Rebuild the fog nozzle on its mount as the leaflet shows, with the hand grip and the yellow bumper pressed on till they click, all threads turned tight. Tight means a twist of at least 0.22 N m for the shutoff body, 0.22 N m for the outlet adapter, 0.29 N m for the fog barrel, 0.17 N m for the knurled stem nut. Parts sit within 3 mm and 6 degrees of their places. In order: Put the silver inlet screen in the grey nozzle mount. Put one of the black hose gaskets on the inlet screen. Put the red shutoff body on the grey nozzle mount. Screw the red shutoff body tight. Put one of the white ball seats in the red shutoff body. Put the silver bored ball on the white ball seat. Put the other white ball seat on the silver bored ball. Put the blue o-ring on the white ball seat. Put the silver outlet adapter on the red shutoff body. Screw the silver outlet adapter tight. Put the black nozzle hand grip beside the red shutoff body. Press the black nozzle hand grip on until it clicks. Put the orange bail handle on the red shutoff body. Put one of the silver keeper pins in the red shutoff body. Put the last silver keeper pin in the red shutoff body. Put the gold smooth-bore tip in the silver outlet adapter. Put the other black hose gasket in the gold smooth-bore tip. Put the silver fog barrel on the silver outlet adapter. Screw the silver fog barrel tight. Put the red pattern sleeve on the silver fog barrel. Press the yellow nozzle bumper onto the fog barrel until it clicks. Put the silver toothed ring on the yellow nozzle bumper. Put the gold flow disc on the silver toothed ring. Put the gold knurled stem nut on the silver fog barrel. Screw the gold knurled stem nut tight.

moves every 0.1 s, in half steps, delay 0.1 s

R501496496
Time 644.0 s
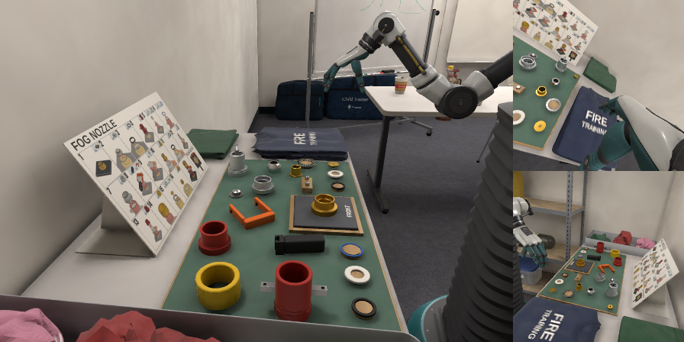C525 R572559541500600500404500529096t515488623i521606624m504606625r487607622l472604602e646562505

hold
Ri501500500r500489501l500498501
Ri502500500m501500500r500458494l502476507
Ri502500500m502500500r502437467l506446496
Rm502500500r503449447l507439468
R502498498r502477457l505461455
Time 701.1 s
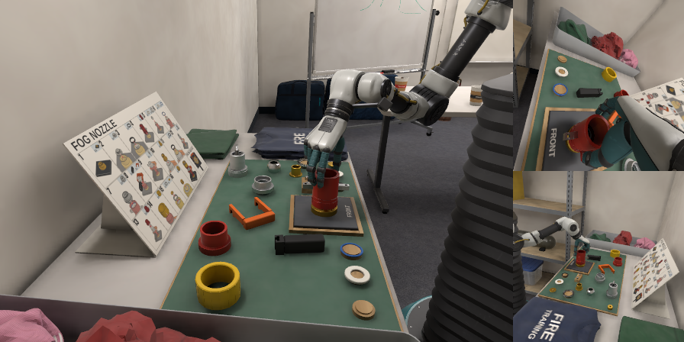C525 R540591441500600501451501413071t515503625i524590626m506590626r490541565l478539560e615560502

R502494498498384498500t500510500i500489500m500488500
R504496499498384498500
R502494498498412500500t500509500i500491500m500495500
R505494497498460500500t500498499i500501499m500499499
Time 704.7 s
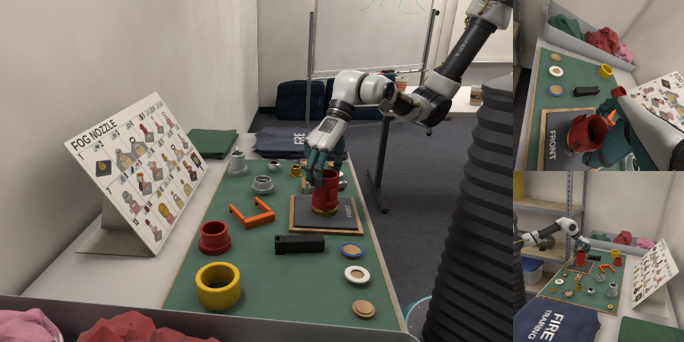C525 R540591441500600501444501417072t515503625i523590626m507590626r490540565l479539559e617561501

R502494498498384500500t500507500i500493500m499492500
R502494498498382498500t500510500i500489500m499488500
R502494498498398498500t500510500i500490500
R505494497498440498500t500503500i500496500m500500499
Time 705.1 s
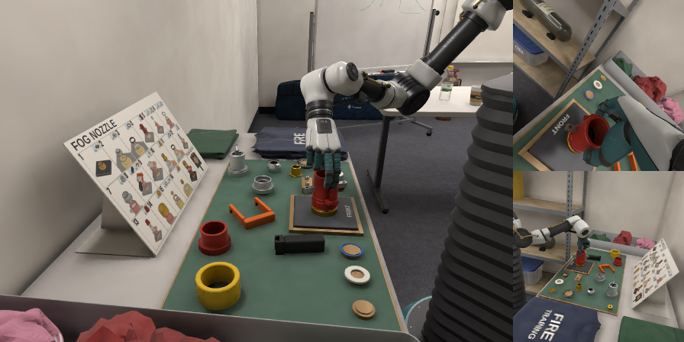C525 R541591441500600501521501402057t515510625i523582626m506582626r490540566l479539559e602552495

R504494499498484500500t499507500i500498500m500497499
R504494501498506500500t500522497i499492499m500490498r500501498l500500498
R502496500500522500500t501536492i499485497m500483496r500500497
R500496498502560500500t502536492i499484498m500483496r500500497l501500497
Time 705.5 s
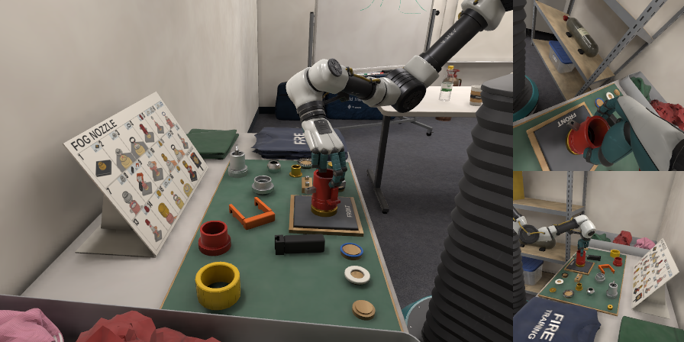C525 R541591441500600500533500406055t515511625i523580626m506581625r490540564l479539558e602552495

R500496498502596500500t503537491i499481497m500479495r500500497
R500496498500614502500t502536491i498482497m499480495r500500497l501501498
R500496500500614502500t502533492i498483497m499481495r500500497l500500498
R500496500500614500500t501529494i498486497m499484496r500500497l500500498
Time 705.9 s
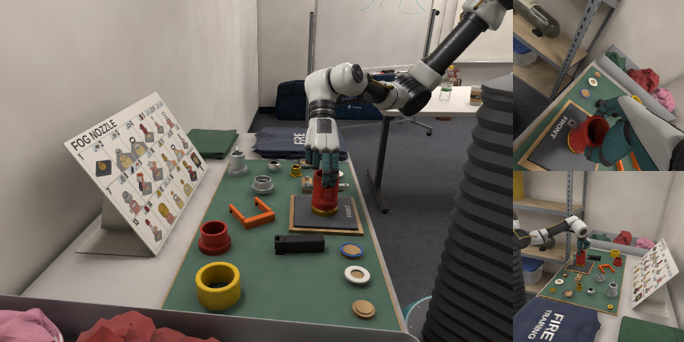C525 R541591441500600500469501405053t515512625i524579626m506581625r490540561l479540555e615560502

R500496500500612500500t501521497i499489499m500487498l500500498
R500496502502612500500t501517498i499492499m500489498r500501497l500501498
R499496504502612500500t500514499i499493500m500491499l500501498
R501498504504614501500t500512498i499493499l500501498
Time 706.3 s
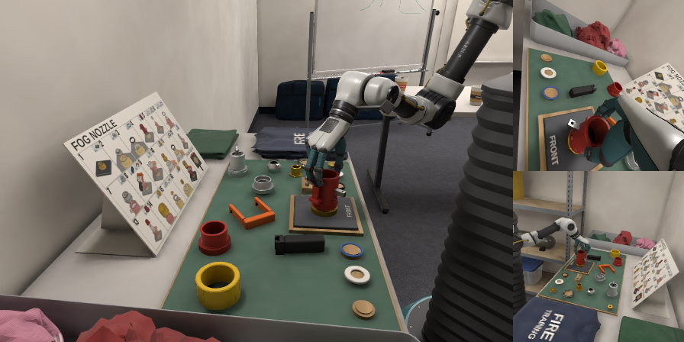C525 R540591440501600499411500455055t516511625i524580626m506581625r490540558l479540553e629566488

R503498505504616501500t500518498i498491499m500489498r499501499
R503496505502616498500t500526495i498487498m499485496r499502499l500501499
R503496505502616498500t501532493i498483497m499481495
R505498505502616498500t501533493
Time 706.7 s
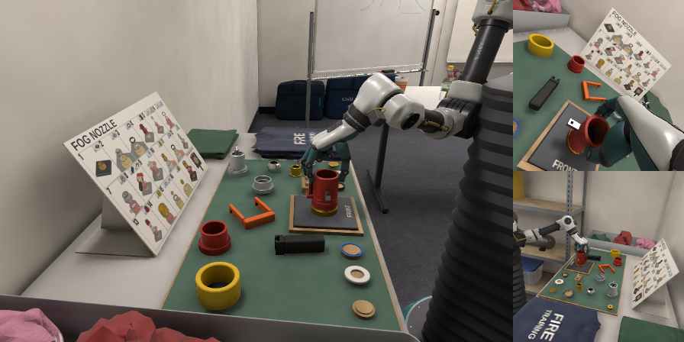C525 R540591441501600498406501533054t516511624i524580625m506581625r490542556l478541551e631564468

R505496505502610498500
R505496505502570498500t500531494i498484498m500483496
R507496506502530498500t500528495i498486498m500484496
Rt499525496i498488499m500486497
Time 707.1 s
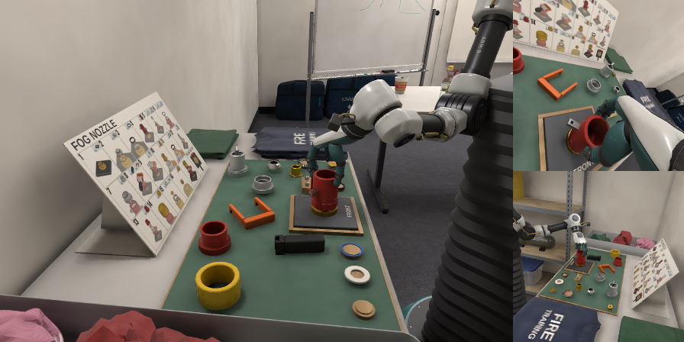C525 R540591441500600499442500582054t517511625i524579625m507580625r490542556l478542551e624558459

Rt499522497i498489499m499488498
R505496503t498516498i499492499m499491498
R505496503500496498500t499506500i500497500m500497500
R505496503500492498500t500499500i500501500m500501500
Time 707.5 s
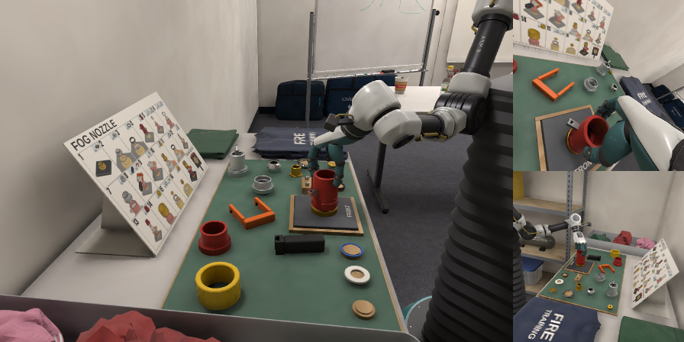C525 R540591441500600500443500582055t518510625i525580626m507581626r490542556l478542551e624558459

R505496503500490500500t500497500i500503500m500503500
R503498503500484500500t499496500i500505500m500505500
R502498500500454498500t498492499i499510499m500509499r500500503l501498502
R500498498500422498500t497495500i499507500m500506500r500499504l501497503
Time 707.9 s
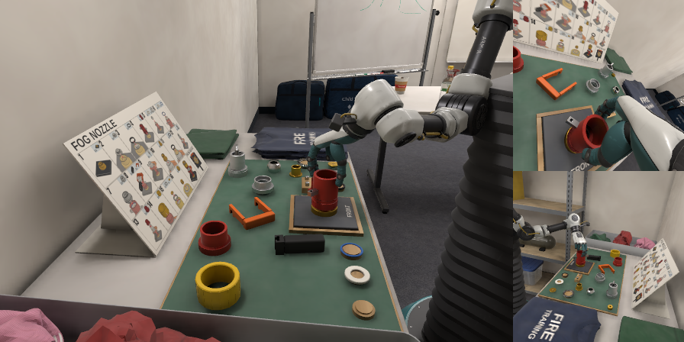C525 R540591441500600500431501572066t517505625i525586626m507586626r490542557l478541551e626560462

R502498500500402500500t498498500r500498507l500499504
R502496500500398502500r500500504l500499503
R500496500500398502500i500499500r500500504
R500496498498398500500r500500502l501500502
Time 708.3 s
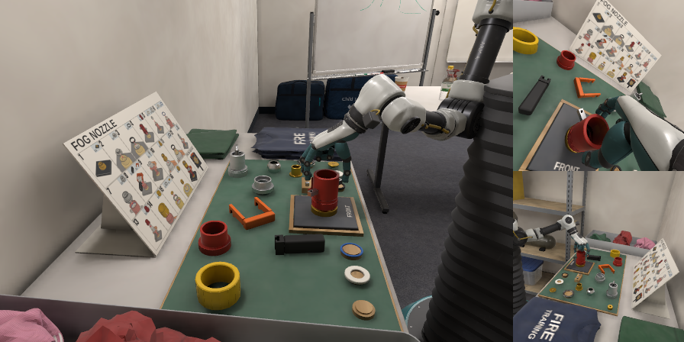C525 R540591441501600500401501511072t516503625i524590626m507590626r490541563l478539556e632566475

R503496497498398500500t500501500r500500502l501500502
R503496497500398500500r500500502
R503498497500400500500l500500502
R502496498498398500500r500499501
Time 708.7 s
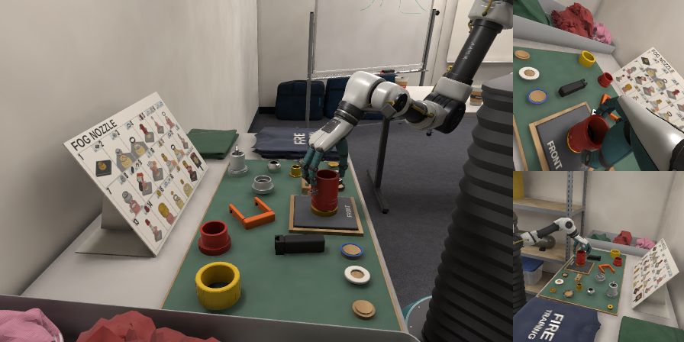C525 R540591441500600501418501442071t516504625i524589626m507590626r490541565l479539558e625565493

R504498499498398498500l500500502
R504496499498400498500t499505500i500495500m500494500
R502496498498398500500t499511500i500489500m500489500
R502496498498406500500t500503500i500499500m500499500
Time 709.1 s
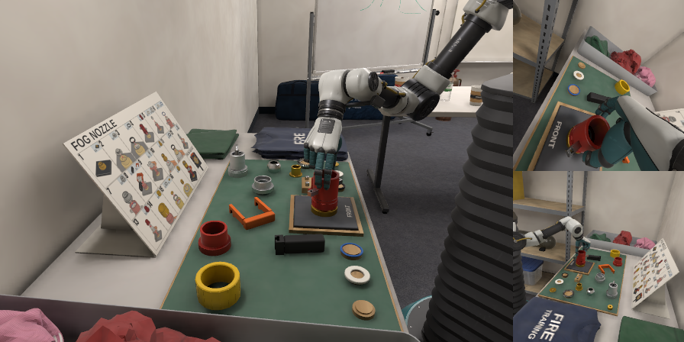C525 R541591441500600501476501403061t515508625i524584626m507584626r490540566l478539560e612558502

R502496498498440498500t501514499i499494500m500494499r500500498l501500498
R502494498500482498500t501527496i499489499m499489497r500500497
R502496500500504498500t501537492i499483498m499483496r500500497l501500497
R502496498500514500500r500500497l501500497
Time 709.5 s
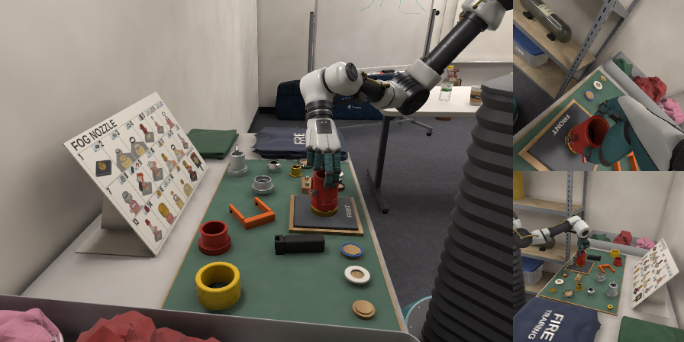C525 R541591441500600501500501400055t516511624i524581626m506582625r490540563l479539557e607555501

R500496498500546500500t502538491i498482497m500481496r500500497
R498496498500580500500r500500497l501500498
R498496498500600500500t503536491i498483497r500500497l500500498
R498496500500604500500t502533492i498485497m500483496l500500498
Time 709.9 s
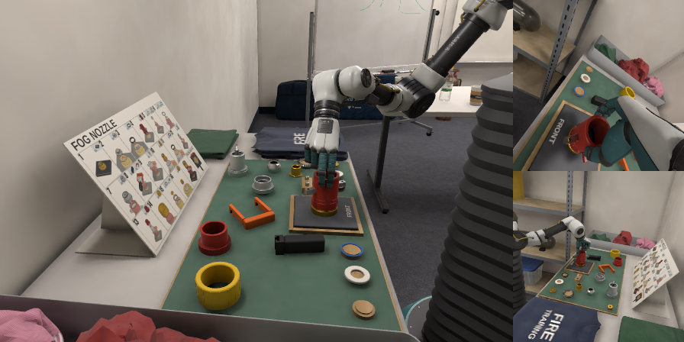C525 R541591441501600500455501411054t516512625i524580626m506582625r490540560l479539554e616560502

R498496500500602500500t502529494i498487498m500486497r500501497l500501498
R500496502502602500500t501525495i499488498m500487497l500501498
R500496502502602500500t501523497i499490499m500489498
R500496502502602500500t500521497r500501499l500501499
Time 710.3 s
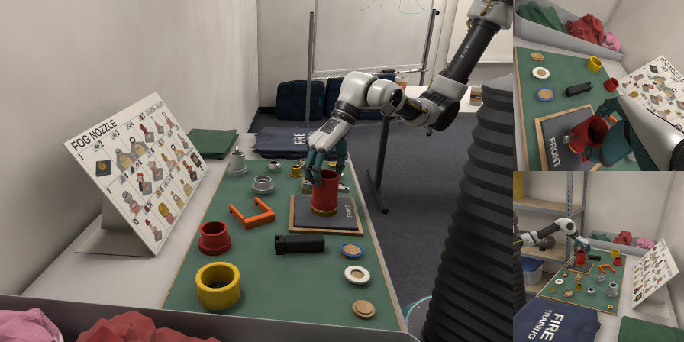C525 R540591440501600499407501463055t517512625i524581625m507582625r490541557l479540552e629566488

R501496504502602500500i498490499
R501496504504602501500t500521497i498491499r500501499l500501499
R503496505504602501500t500526495i498488498m499487497r499501499l500501499
R503496505502600500500t500531493i498485498m499484496
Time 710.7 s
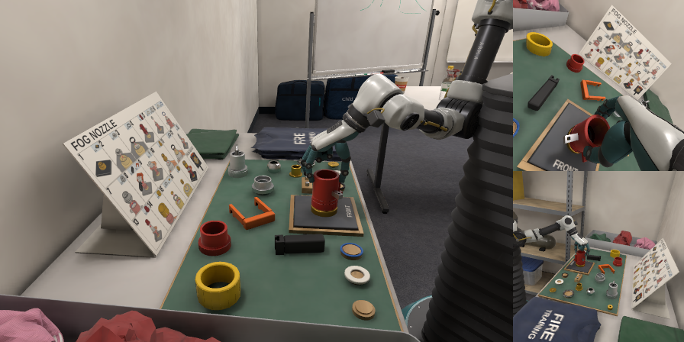C525 R540591441501600499405501532055t517512624i524581625m507582625r490542556l478541551e631565470

R503496505502602500500t500534493i498484498m499483496r499501499
R505496507502598500500t502534492i498483498
R507496508502564500500i497484498
Rt507531493i497486498m499484496r500501500
